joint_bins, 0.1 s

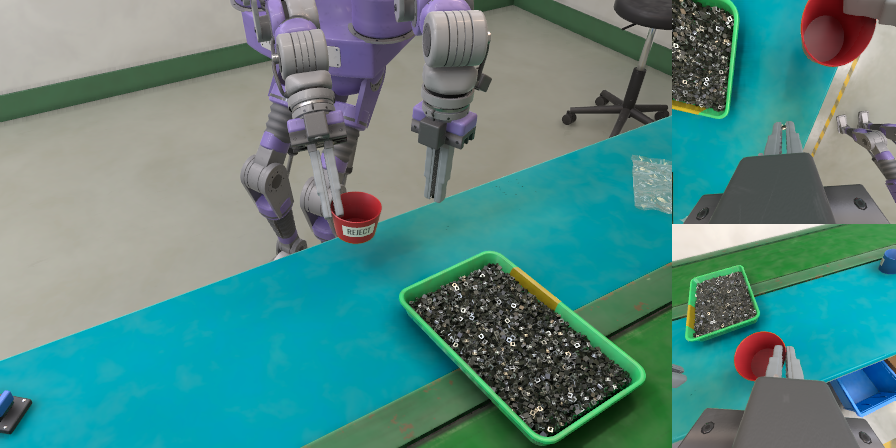R joints -44 67 101 -2 36 7, 598 460 845, 51 55 -66, 63 -77 -15, 5. L joints 37 44 108 5 84 -44, 470 562 838, 0 0 -100, -11 -99 0, 6. Torso joints 285. Camera 1203 844 1393, -66 -41 -63, -53 85 0

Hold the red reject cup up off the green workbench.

126 127 128 128 127 127 15 124 130 117 127 128 126 15 128
